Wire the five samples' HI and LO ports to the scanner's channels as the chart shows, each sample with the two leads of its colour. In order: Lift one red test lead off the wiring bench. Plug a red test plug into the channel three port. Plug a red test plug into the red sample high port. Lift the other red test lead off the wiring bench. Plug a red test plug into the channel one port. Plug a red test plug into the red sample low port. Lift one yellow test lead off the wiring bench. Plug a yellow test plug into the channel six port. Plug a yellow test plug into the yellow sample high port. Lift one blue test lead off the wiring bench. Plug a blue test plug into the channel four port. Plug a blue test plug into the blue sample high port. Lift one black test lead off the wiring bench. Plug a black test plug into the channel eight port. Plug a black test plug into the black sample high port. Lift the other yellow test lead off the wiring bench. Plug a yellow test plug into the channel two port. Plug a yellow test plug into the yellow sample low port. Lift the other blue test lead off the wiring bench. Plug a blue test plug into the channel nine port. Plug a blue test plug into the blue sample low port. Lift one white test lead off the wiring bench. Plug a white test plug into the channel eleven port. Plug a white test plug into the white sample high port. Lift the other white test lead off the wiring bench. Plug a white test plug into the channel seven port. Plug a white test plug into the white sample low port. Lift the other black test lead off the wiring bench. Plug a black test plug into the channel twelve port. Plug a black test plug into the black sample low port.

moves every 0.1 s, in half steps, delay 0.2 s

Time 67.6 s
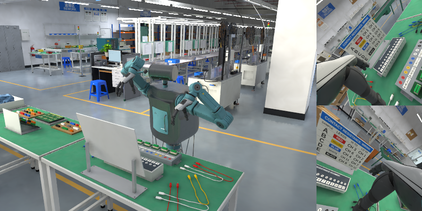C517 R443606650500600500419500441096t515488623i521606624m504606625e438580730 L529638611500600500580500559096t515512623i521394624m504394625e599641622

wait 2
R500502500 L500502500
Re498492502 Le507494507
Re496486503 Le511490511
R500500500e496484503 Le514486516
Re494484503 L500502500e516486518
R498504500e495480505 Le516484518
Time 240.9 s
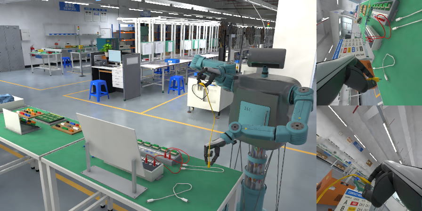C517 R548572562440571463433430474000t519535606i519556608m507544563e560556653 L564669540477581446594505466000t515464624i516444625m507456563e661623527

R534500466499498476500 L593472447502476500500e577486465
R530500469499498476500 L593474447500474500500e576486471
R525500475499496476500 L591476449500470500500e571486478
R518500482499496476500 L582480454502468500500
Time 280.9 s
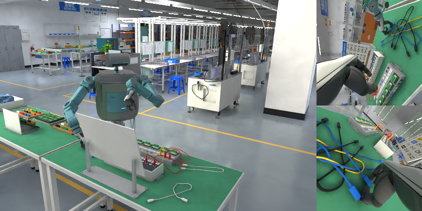C517 R365715665500600500581501442011t518528607i517565608m507543574e317658742 L448649705547582467557500582014t515474624i515432625m507457574e495648761

hold
Rt500505499i501495500
hold
Rt500504500i501495500
Rt500502500i500495500
Ri500495500
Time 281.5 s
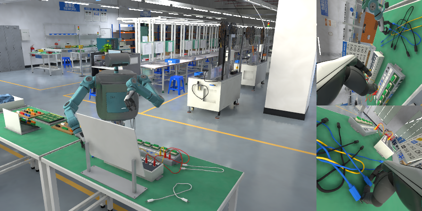C517 R365715665500600500581500442006t518532606i518562608m507543574e317658742 L448649705547582467557500582014t515474624i515432625m507457574e495648761

Rt500500499i500498499
Rt501507496i502492495m500500498
Rt502515492i503487491m500500497
R500498500t502516491i503486491m500500497
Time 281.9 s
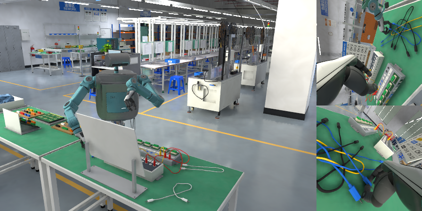C517 R365715665500600500581500442003t518533606i518558608m507543574e317658742 L448649705547582467557500582014t515474624i515432625m507457574e495648761

R500492500t502518491i503484491m500500497
R500482500m500500497
R500474500t502518490m500500497
R502458500m500500497
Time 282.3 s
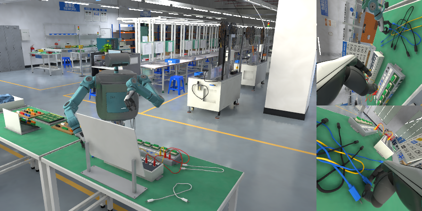C517 R365715665500600500581501442000t518535605i519556607m507543571e317658742 L448649705547582467557500582014t515474624i515432625m507457574e495648761

R504438500e479474493
R510418503498504498500i503484489m500500497
R517404508497512496500
R525396511493518495500
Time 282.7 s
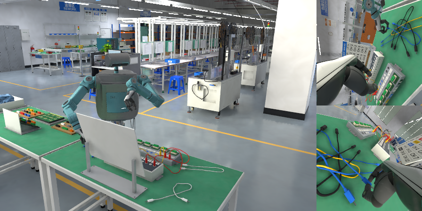C517 R366706665500600500581500442000t518535606i519556608m507543567e314655741 L448649705547582467557500582014t515474624i515432625m507457574e495648761

R533394512493520495500m500501498
R538396515493522493500
R542398517491522493500
R544398517491522493500
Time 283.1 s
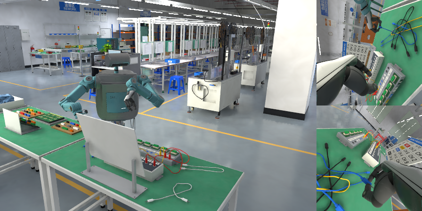C517 R371685667502600495574495433000t518535606i519556608m507543564e309649740 L448649705547582467557500582014t515474624i515432625m507457574e495648761

R546400518493520495500
R550402518493520495500
R550402520493520495500
R550402520493520495500
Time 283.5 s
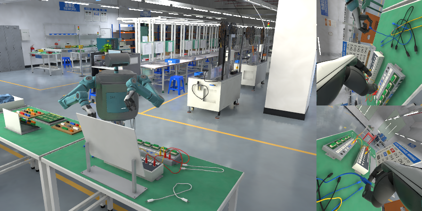C517 R380663670506599488562487422000t518535606i519556608m507544563e310645737 L448649705547582467557500582014t515474624i515432625m507457574e495648761

R550402518491520495500
R552402518491520495500
R550402520491522495500
R550402520491522493500e559438475
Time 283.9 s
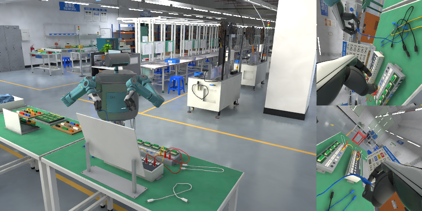C517 R391642674507598480549480415000t518535606i519556608m507544563e319638731 L448649705547582467557500582014t515474624i515432625m507457574e495648761

R548400518491524493500
R544398517489526495500
R540398515487528492500
R533408512491524493500
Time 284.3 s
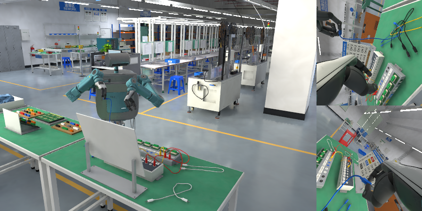C517 R401621677508596473533472410000t518536606i519556608m507544563e332625726 L448649705547582467557500582014t515474624i515432625m507457574e495648761

R519426508494512497500
R507440505490504499500
R502448504476500495500
R500452504466500494500
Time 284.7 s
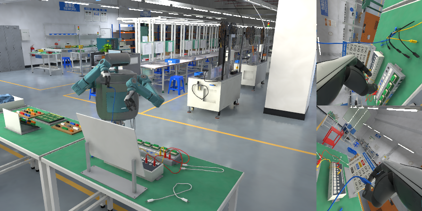C517 R408602680507594465517465408000t518536606i519556608m507544563e344612725 L448649705547582467557500582014t515474624i515432625m507457574e495648762

R498454504463500493500
R500454504463500493500 L490502499
R500452504463500491500e478492501 L472506497
R499446506465500492500e482490502 L452510482
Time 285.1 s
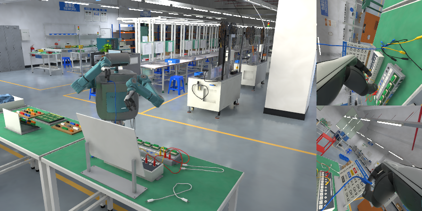C517 R408591680510584447516446417000t518536606i519556608m507544563e342610725 L448649705547582467557500582014t515474624i515432625m507457574e495648762

R497440506466500494500 L438516462
R500444504470500494500 L433518452e449486472
R500452502476500495500 L429522451e457470471
R500466500484498496500t503516491i503483488m500501499 L426524461e461462471
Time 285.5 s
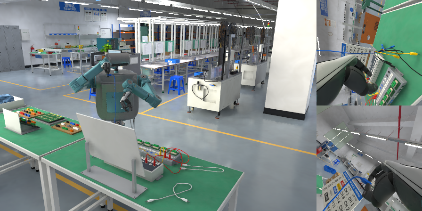C517 R408579680513567427512426434000t518536606i519556608m507544563e339608725 L439651701547582468557500582014t515474624i515432625m507457574e488648758

L423528472e452474478
R500496500 L422532493
L424532515
L436534528
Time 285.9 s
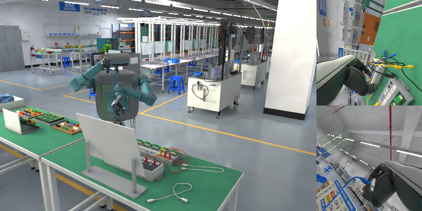C517 R408572680515557419511418444000t518536606i519556608m507545563e338607725 L424656693548582468557500582014t515474624i515432625m507457574e478642752

L452536528
L475528509
L494514481
R500500500 L503504472500500500500
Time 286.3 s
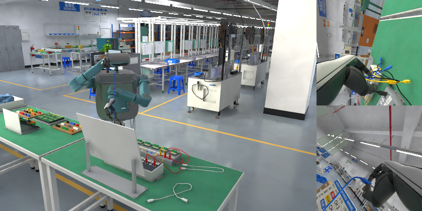C517 R408572680516557419511418444000t518536606i519556608m507545562e338607725 L410663697547582467557500582014t515474624i515432625m507457574e468645752

hold
L500500496
hold
hold
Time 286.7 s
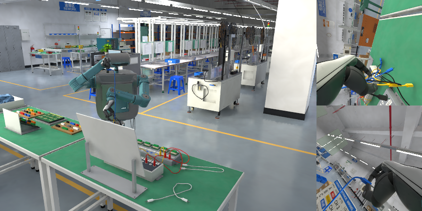C517 R408572680516557420511418444000t518536606i519556608m507545562e338607725 L410665693547582468557500582014t515474624i515432625m507457574e467645752

hold
hold
hold
hold
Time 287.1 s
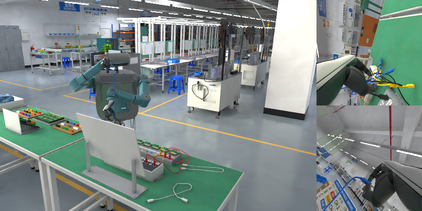C517 R408572680516557420511418444000t518536606i519556608m507545562e338607725 L410665693547582467557500582014t515474624i515432625m507457574e467645752

hold
hold
hold
hold
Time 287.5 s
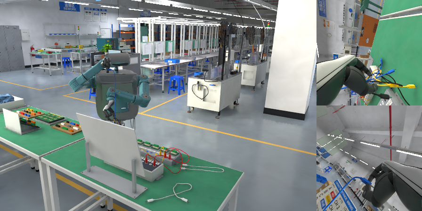C517 R408572680516557420511418444000t518536606i519556608m507545562e338607725 L410665693547582467557500582014t515474624i515432625m507457574e467645752

hold
hold
hold
hold
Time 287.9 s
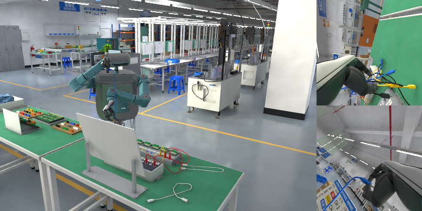C517 R408572680516557420511418444000t518536606i519556608m507545562e338607725 L410665693547582467557500582014t515474624i515432625m507457574e467645752

Ri503483487
hold
hold
hold
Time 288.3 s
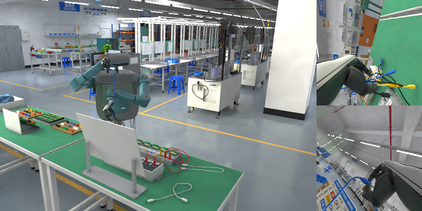C517 R408572680516557420511418444000t518536606i519556608m507545562e338607725 L410665693547582467557500582014t515474624i515432625m507457574e467645752

hold
hold
hold
hold
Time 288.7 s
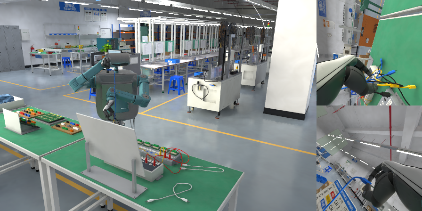C517 R408572680516557420511418444000t518536606i519556608m507545562e338607725 L410665693547582467557500582014t515474624i515432625m507457574e467645752

hold
hold
hold
hold
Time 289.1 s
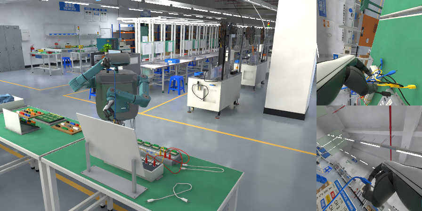C517 R408572680516557420511418444000t518536606i519556608m507545562e338607725 L410665693547582467557500582014t515474624i515432625m507457574e467645752

hold
hold
L500500502
L492496515
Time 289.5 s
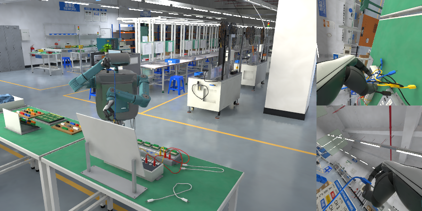C517 R408572680516557420511418444000t518536606i519556608m507545562e338607725 L410665693547582467557500582014t515474624i515432625m507457574e467645752

R498500502 L482492528
R487500505 L473488539e491480491
R477500505 L468488545500502500500e494462485
R469500506t503516492i503483486 L464486546500504500500e492452485
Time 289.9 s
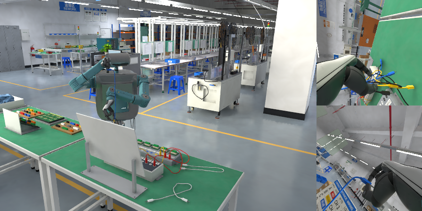C517 R408572680516557420511418444000t518536606i519556608m507545562e338607725 L408664696547582467557500582014t515474624i515432625m507457574e466645752

R465500510 L462486546500508500500e490448485
R460500511 L459484541500512500500e488448486
R461500509 L457486537502518500500e487448488
R461498509 L455486535502522500500e487444490
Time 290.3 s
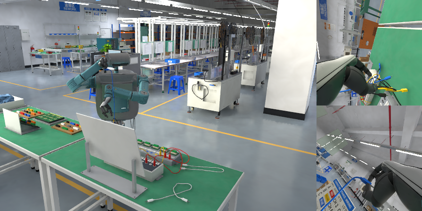C517 R402572682516557419511418444000t518535606i519556608m507545562e333608726 L401661706546582465559501580014t515474624i515432625m507457574e464636748

R461498509502502500500 L453486535500524500500e487442492
R463500510 L452486532500524500500e485442494
R463500510 L452486530502526500500e484454498
R461500509500500500500 L452486530502526500500
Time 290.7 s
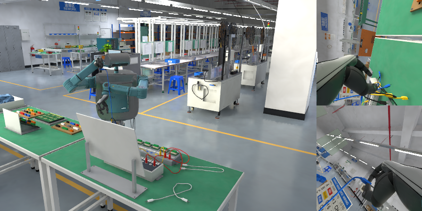C517 R394572684515557420510418444000t518535606i519556608m507545562e326609727 L391659713541582459571500571014t515474624i515432625m507457574e461625746

R460498511 L454486529500524500500
R463500510 L461488523500520500500e486480500
R463500510 L472490517500516500500e490468501
R461500509 L487496508e498476500
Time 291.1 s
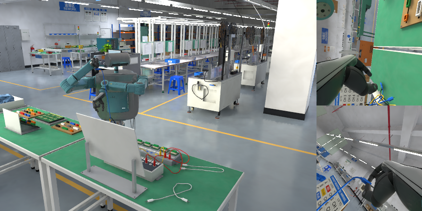C517 R385572686515557420510418444000t518535606i519556608m507545562e319610728 L381656719533582452582500557014t515474624i515432625m507457574e457618746

R461500509
R463498510 L500500500
R463498510
R469500508
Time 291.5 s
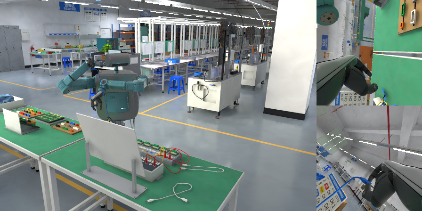C517 R377572688515558420510418443000t518535606i519556608m507545562e313612731 L377655721530581450586500551014t515474624i515432625m507457574e456614746

R477500505
R490500503e485498508
hold
R500498502
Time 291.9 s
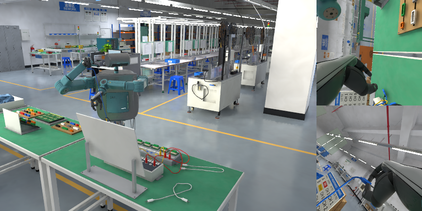C517 R371572689515558420510418443000t518535606i519556608m507545562e307613733 L377654721530582450586500551014t515474624i515432625m507457574e456614746

R500500500
hold
hold
hold
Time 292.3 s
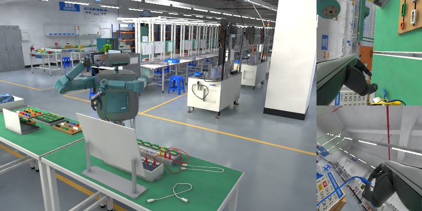C517 R370572690515558420510418443000t518535606i519556608m507545562e306613734 L377654721530582450586500551014t515474624i515432625m507457574e456614746

hold
hold
hold
hold
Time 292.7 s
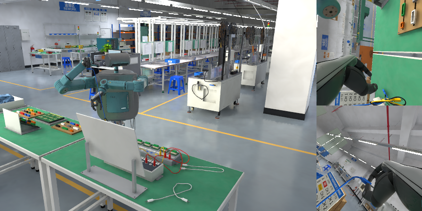C517 R370572689515558420510418443000t518535606i519556608m507545562e306613734 L377654721530582450586500551014t515474624i515432625m507457574e456614746

hold
hold
hold
hold
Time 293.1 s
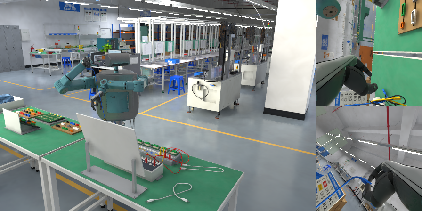C517 R370572689515558420510418443000t518535606i519556608m507545562e306613734 L377654721530582450586500551014t515474624i515432625m507457574e456614746

hold
hold
hold
hold
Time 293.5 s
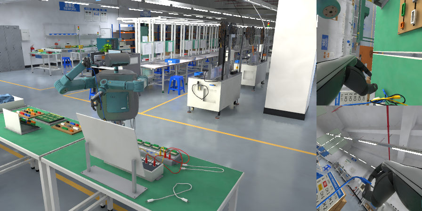C517 R370572689515558420510418443000t518535606i519556608m507545562e306613734 L377654721530582450586500551014t515474624i515432625m507457574e456614746

hold
hold
hold
hold
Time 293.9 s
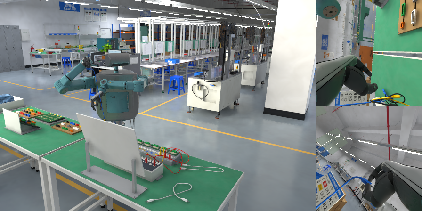C517 R370572689515558420510418443000t518535606i519556608m507545562e306613734 L377654721530582450586500551014t515474624i515432625m507457574e456614746

L500500500500502500500
L506500501500510500500
L514500500500520500500
L532500498500528500500
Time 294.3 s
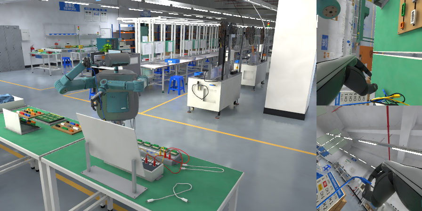C517 R370572689515558420510418443000t518535606i519556608m507545562e306613734 L377654721529582450586500551014t515474624i515432625m507457574e456614746

L549502496502532500500
L565504494502534500500
L573506493500536500500
L576508491500536500500
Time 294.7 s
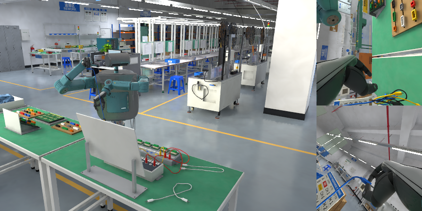C517 R370572689515558420510418443000t518535606i519556608m507545562e306613734 L383655721520582446594500534014t515474624i515432625m507457574e468615746

L574512491500534500500
L565514492502534500500
L553514494502534500500e568494535
L533510496500528500500
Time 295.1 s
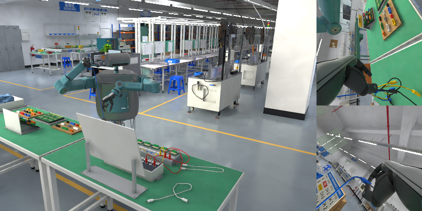C517 R370572689515558420510418443000t518535606i519556608m507545562e306613734 L398656719505581442600500509014t515474624i515432625m507457574e491617752

L516504498500520500500
L504502498
hold
hold
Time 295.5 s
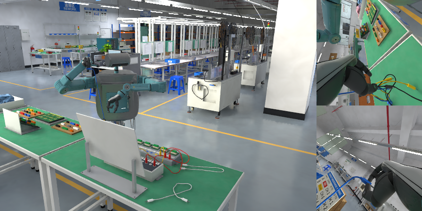C517 R370572689515558420510418443000t518535606i519556608m507545562e306613734 L405658718493582443599500488014t515474624i515432625m507457574e502616758

hold
L497516492501506490500
L492532481504510482500
Rt503515493i504482485 L487544472505514476500
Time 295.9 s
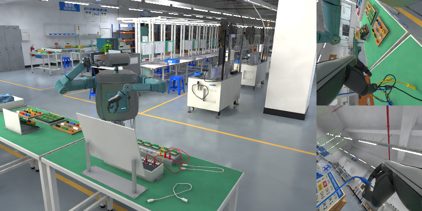C517 R370572689515558420510418443000t518535606i519556608m507545562e306613734 L405659718492582443599500487014t515474624i515432625m507457574e502616758

L486550470505516472500
L486552468506516470500
L486552466506516470500
L487556460505514474500
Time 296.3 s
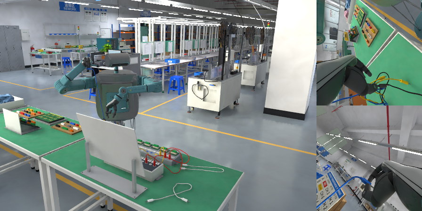C517 R370572689515558420510418443000t519535606i519556608m507545562e306613734 L403669712502584446595482476014t515474624i515432625m507457574e493615753

L489556456504510480500
L493546459
L498532468500502498500
L500518482
